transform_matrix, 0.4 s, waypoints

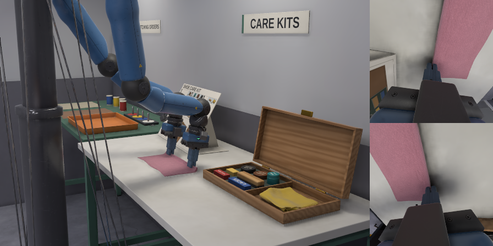R 391 -202 21, -16 5 -99, 95 -27 -17, 2. L 445 -7 20, -16 5 -99, -95 28 17, 2. Base. Camera -722 -1410 525, 65 73 -20, 75 -67 0
right matrix: 0.274 0.948 -0.162 0.391 0.962 -0.269 0.054 -0.202 0.008 -0.171 -0.985 0.021; gripper: 0.002
left matrix: -0.280 -0.946 -0.165 0.445 -0.960 0.275 0.048 -0.007 0.000 0.172 -0.985 0.020; gripper: 0.002
base: 0.000 0.000 0.000

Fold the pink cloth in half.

right matrix: 0.274 0.948 -0.164 0.391 0.962 -0.269 0.054 -0.202 0.007 -0.172 -0.985 0.021; gripper: 0.030
left matrix: -0.280 -0.946 -0.165 0.445 -0.960 0.276 0.049 -0.007 -0.001 0.172 -0.985 0.020; gripper: 0.030
